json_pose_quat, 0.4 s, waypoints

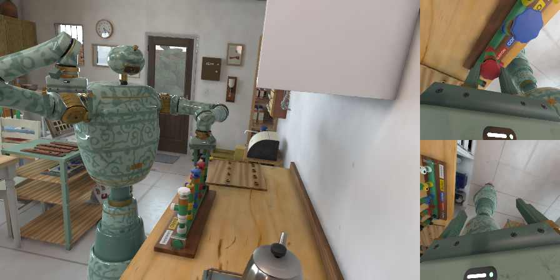R 251 -331 442, 0 0 -100, -49 -87 0, 110. L 425 143 215, 0 0 -100, -60 -80 0, 41. Base. Camera 1135 -685 619, -61 75 -26, 76 64 8
{"right": {"position": [0.251, -0.331, 0.442], "rotation": [0.000, 0.967, -0.256, 0.001], "gripper": 0.110}, "left": {"position": [0.425, 0.143, 0.215], "rotation": [0.000, -0.948, 0.319, -0.001], "gripper": 0.041}, "base": [0.000, 0.000, 0.000]}

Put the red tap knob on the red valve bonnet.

{"right": {"rotation": [0.000, 0.967, -0.256, 0.000]}, "left": {"position": [0.424, 0.143, 0.197], "rotation": [0.000, -0.948, 0.319, 0.000], "gripper": 0.031}}
